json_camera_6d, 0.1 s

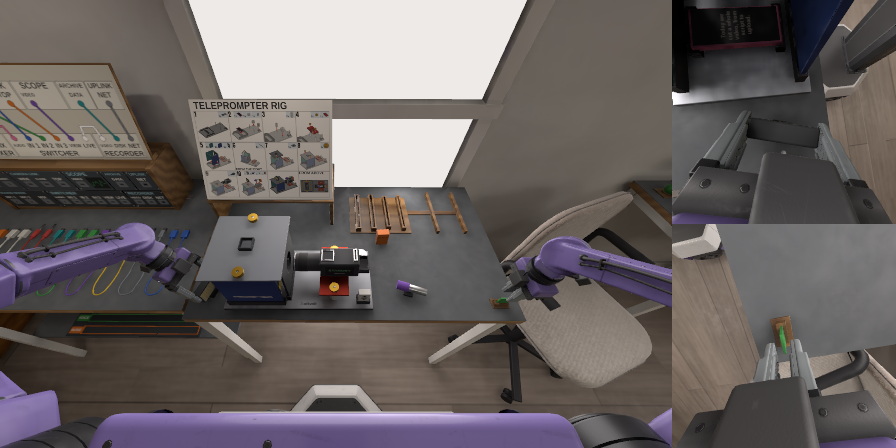R 491 196 687, 0 62 78, 1 -78 62, 18. L -382 178 717, 51 64 57, -28 75 -59, 77. Base. Head 0 52. Camera 1530, 0 -62 -78
{"right": {"position": [0.491, 0.196, 0.687], "rotation": [-1.000, -0.006, 0.004, 0.007, -0.783, 0.621], "gripper": 0.018}, "left": {"position": [-0.382, 0.178, 0.717], "rotation": [0.814, -0.140, -0.564, -0.281, 0.754, -0.593], "gripper": 0.077}, "base": [0.000, 0.000, 0.000], "head": [0.000, 0.899]}

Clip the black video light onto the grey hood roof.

{"right": {"position": [0.491, 0.196, 0.687], "rotation": [-1.000, -0.006, 0.004, 0.007, -0.783, 0.622], "gripper": 0.018}, "left": {"position": [-0.382, 0.177, 0.716], "rotation": [0.814, -0.140, -0.563, -0.281, 0.755, -0.593], "gripper": 0.067}, "base": [0.000, 0.000, 0.000], "head": [0.000, 0.899]}
